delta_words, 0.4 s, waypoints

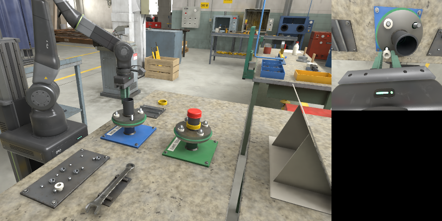R -176 374 963, 0 100 0, -25 0 -97, 23. Base. Camera 523, 1 40 92, 100 -3 0

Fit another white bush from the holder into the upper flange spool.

R right 1 down 29 near 1 close 23 B500500500
